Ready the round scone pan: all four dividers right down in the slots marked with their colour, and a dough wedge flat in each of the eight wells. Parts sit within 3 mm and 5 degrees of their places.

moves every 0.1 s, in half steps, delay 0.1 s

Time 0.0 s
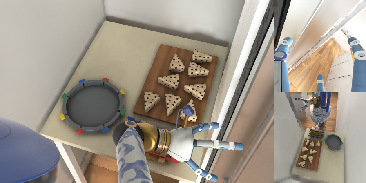C555 R544693339596528498503481402142t500418647i571541647m429541647e495643267

hold
E490501
E465502
E433504
E406506
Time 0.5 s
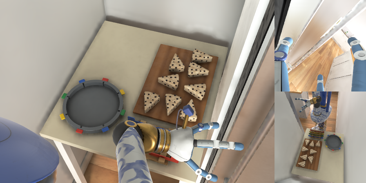C555 R544693339596528498503481402142t500418647i571541647m429541647e495643267

E396507
E407506
E437504
hold
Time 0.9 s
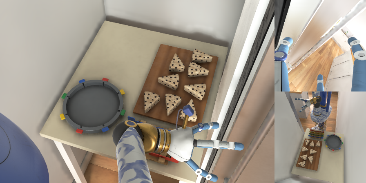C555 R544693339596528498503481402142t500418647i571541647m429541647e495643267

hold
hold
hold
hold
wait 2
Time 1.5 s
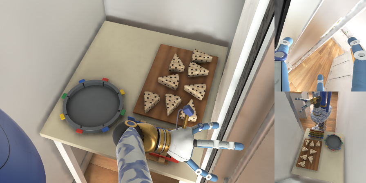C555 R544693339596528498503481402142t500418647i571541647m429541647e495643267

R500492500e500492500
R500476500e500476500
R500464500e500462500
R500462500e499460502
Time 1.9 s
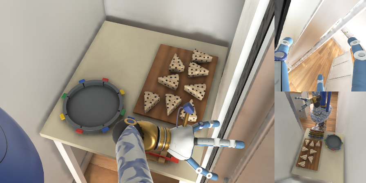C555 R544689339596528498503481402142t500418647i571541647m429541647e495641266

R500470500e499468502
hold
hold
hold
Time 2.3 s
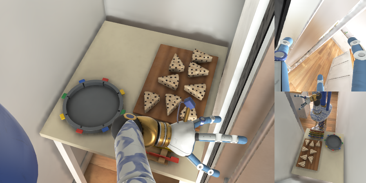C555 R544684339596528498503481402142t500418647i571541647m429541647e494634267

hold
hold
B501503502
B503511510
B505522520
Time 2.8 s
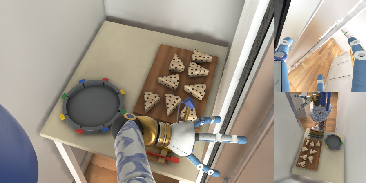C555 R544684339596528498503481402142t500418647i571541647m429541647e494635267

B508533530
B510542538
B511549543
B511553546
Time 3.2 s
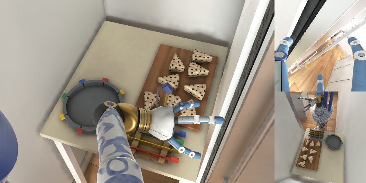C555 R527684358596528507513481403142t500418647i571541647m429541647e483635283

B511553547
B511551546
B510546541
B508538534
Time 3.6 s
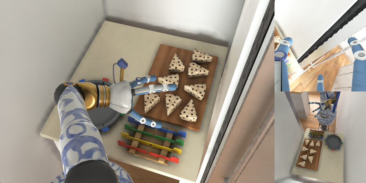C555 R502684379594528519525481405142t500418647i571541647m429541647e470635297

B506528525
B504517516
hold
hold
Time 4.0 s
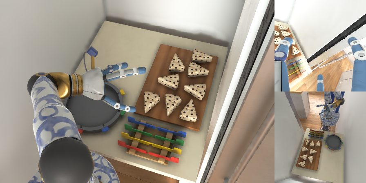C555 R484684390592528527533481407142t500418647i571541647m429541647e460635306

hold
hold
hold
hold
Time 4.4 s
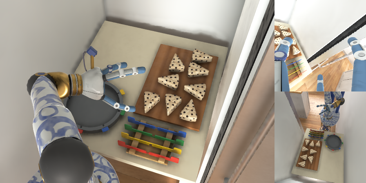C555 R485684390592528527533481407142t500418647i571541647m429541647e460635306

R502498513499494498500t500501500i499500500m501500500
R504494531496488498500t500507500i494497500m506497500
R504492557491478494500t500512500i490494500m510494500
R505490580486466490500t500511500i491494500m509494500
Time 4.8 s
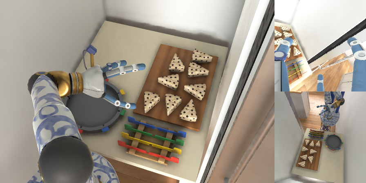C555 R485684393591528530536480409142t500420647i569540647m431540647e460634306

R504492598480458484500t500509499i491495499m509495499
R503496603472452480500t500506500i491495500m509495500
R500502603467450476500t500505500i490495500m510495500
R500512595465450475500t500505500i490494500m510494500e494494528
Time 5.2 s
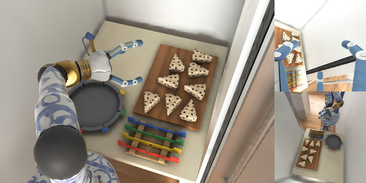C555 R486682417581524553558458430113t500434647i555532647m445532647e456632313

R501522585463452476500t500507500i490494500m510494500e496496527
R503532577460452476500t500508500i490494500m510494500
R504542564459452477500t500508500i490494500m510494500
R503550553457454478500t500508500i490494500m510494500
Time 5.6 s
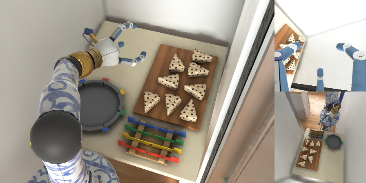C555 R486687433567527569566434463092t500441647i545526647m455526647e454631319

R506558542455456479500t500508500i490494500m510494500
R509566532454456480500t500509500i489494500m511494500
R512574518453456483500t500510500i489494500m511494500
R513574508455458486500t500512500i489494500m511494500
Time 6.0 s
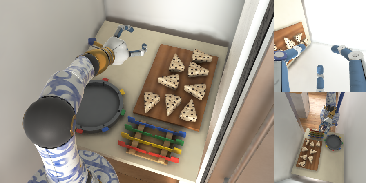C555 R486700443549542576558419508068t500451647i533519647m467519647e450630326

R510554501467470490500t500512500i489494500m511493500
R507532496482482495500t500512500i489494500m511493500
R504520495489488498500t500513500i490494500m510494500
R504520495489490498500t500513500i495497500m506497500
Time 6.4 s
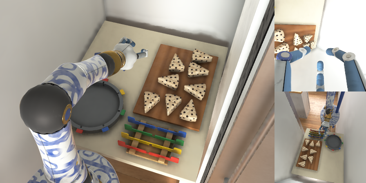C555 R488712444536557574545420539039t500466647i521512647m480512647e447630333

R503520498489490498500t500513500i496498500
R505518497489490498500t500504499i495497498m505497498
R506518494489490498500t500511494i483490490m517490490
R504520495489490498500t500504500i500499500m500500499
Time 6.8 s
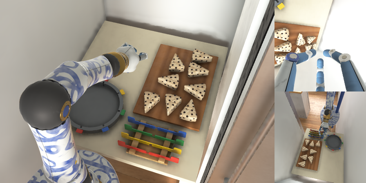C555 R489716443532562572540423549019t500480647i514508647m486508647e446630335

R504520495489490498500t500508498i493496496m507496496
R505522492489490498500t500513494i486492490m514493490e509500511
R506522491490490499500t500499501i505504502m495503503e516500506
R508524487490488499500
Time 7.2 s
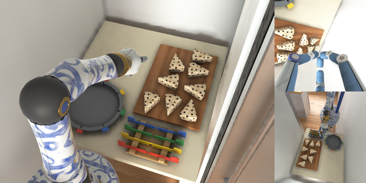C555 R489720442528567568535427558000t500489643i506502642m494503642e446631338

R507524488487486499500t500494504
R505522490487486499500i504503502
R503520491490488499500
R505518490490490499500
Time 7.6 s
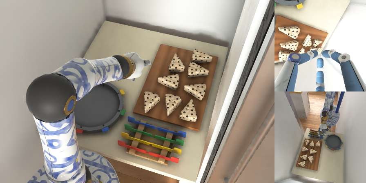C555 R490725440523573565529431567014t500484647i513508646m487507646e449631340

R506520487489490498500
R509540473480478499500
R515566454466464499500
R521576436460456500500
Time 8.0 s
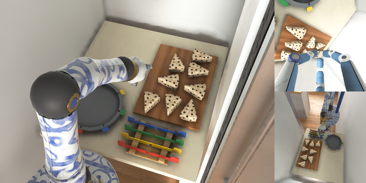C555 R491732436518579559520438576015t500484647i513508646m487507646e451632342

R521576426459452503500
R520572420461450506500
R520570418464450507500
R520568420468448506500
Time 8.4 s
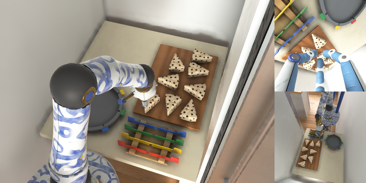C555 R496750418497594533486467593015t500484647i513508646m487507646e462636352

R521568426473444503500
R513570444481444503500
R499568462487446506500
R491554479492458505500
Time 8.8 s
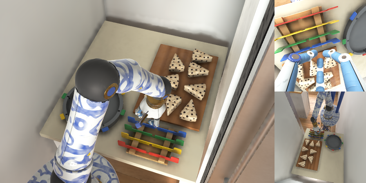C555 R499766403485598513449481584015t500484647i513508646m487507646e473642359

R490536488496474505500
R491518494499488503500
R495506496
hold
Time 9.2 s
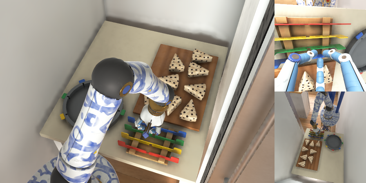C555 R497773401480598507436482574015t500484647i513508646m487507646e477645362

hold
R502510499
R503524498
R503534498499500498500
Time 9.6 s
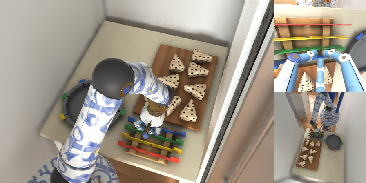C555 R497774400480598507436482574015t500484647i513508646m487507646e479646363

R501540497
R499534498
R502526499
R500520500
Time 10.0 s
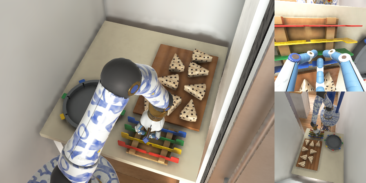C555 R497782400481598507436482574015t500484647i513508646m487507646e483650366

R500514500
R500508500
hold
hold
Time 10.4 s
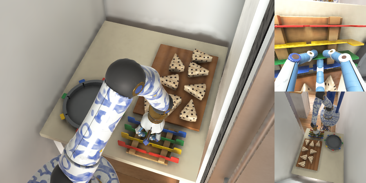C555 R498785400481598507436482575015t500484647i513508646m487507646e484652367

hold
Rt500506500i497498500m504498500
hold
Rt500506500i496498500m504498500
Rt500506500i496498500m505498500
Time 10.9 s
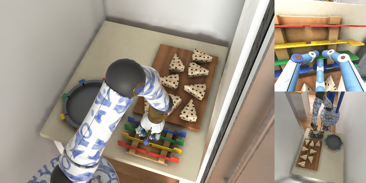C555 R498785400481598507436482575009t500489647i511507646m489506647e484652367

Rt500506500m501500500
Rt500501499i496497500m500500499
Rt500503499i499499500m503498499
Rt500514492i486492490m517489489
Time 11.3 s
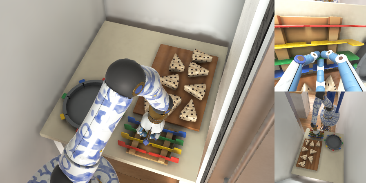C555 R497785400481598507436482575005t500491647i508505647m490507647e484652367

Rt500525484i474485478m530482477
Rt500531477i467481467m537478465
R500492500t500525483i473485477m531481473
R500476500t500524483i474486478m530481474
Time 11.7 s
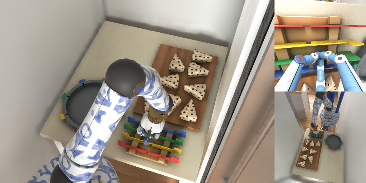C555 R497785400481598507436482575000t500494646i505503644m492506646e484652367

R500458500t500526481i472484474m532480470
R498442501t500529478i469483470m535479465
R482438512t500527480i471484473m534480469
R452442529i471484472m534480468
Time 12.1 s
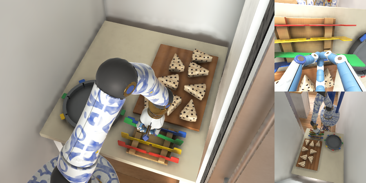C555 R496773401481598507436482575000t500495646i505503644m492505646e476645362

R424454548t500528478i470483470m536479465
R408468560
R401480565
R397488565
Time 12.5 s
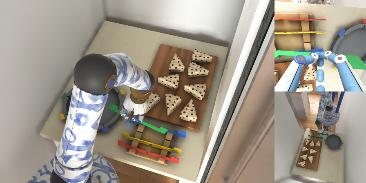C555 R480766411481598507436483575000t500495646i505502644m492505646e467641362

R397494565
R397498565
R397502565
R397508565
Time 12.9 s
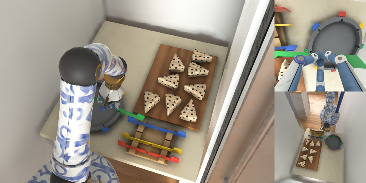C555 R457765425481598506436483575000t500495646i505503644m492505646e458642367

R400514563
R409520557500500500500
R429524544
R456526528
